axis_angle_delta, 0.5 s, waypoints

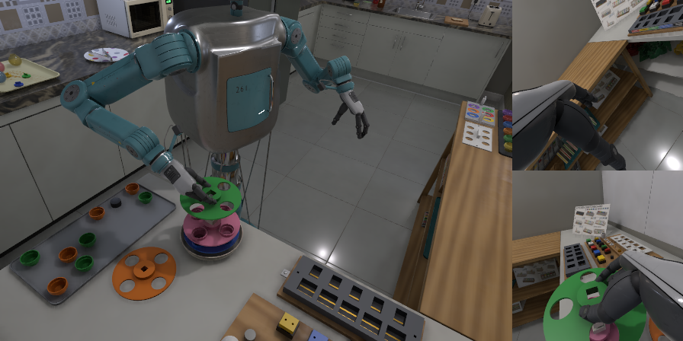R 311 -315 1033, 28 68 -68, 92 -38 -1, 31, tips 16 16 124, 14 79 125, 6 45 63. L 360 283 1053, 0 0 -100, -100 0 0, 96, tips 15 12 123, 21 -106 124, 4 -106 125. Base. Camera 842 -706 1632, -54 58 -61, 69 72 8

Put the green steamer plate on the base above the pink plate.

right position: -0.2 0.3 -2.9; rotation: 0.27 -0.38 0.88 3.1; gripper: 1.5; thumb: 0.1 2.2 -0.4; index: 0.3 -2.2 -0.4; middle: 0.0 0.0 0.0
left position: 0.0 0.0 0.0
base: 0.0 0.0 0.0
